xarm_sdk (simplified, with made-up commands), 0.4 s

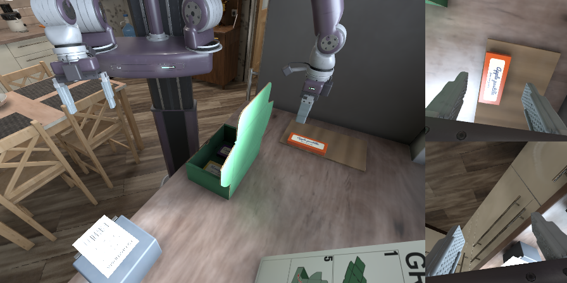R 324 -120 214, 20 6 -98, -25 97 1, 94. L 253 523 135, 0 -1 -100, -85 53 0, 76. Base. Camera 803 224 497, -75 -1 -66, 0 100 -2
right.set_servo_cartesian([324.4, -119.8, 214.3, 179.6, 12.1, -165.6])
right.set_gripper_position(850)
left.set_servo_cartesian([253.0, 522.9, 134.8, -179.8, -0.8, -121.9])
left.set_gripper_position(688)
base.move(0.0, 0.0, 0.0)

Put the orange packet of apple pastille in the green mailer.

right.set_servo_cartesian([324.1, -120.0, 214.2, 179.6, 12.1, -165.6])
left.set_servo_cartesian([259.6, 534.7, 112.7, -179.8, -0.8, -121.9])
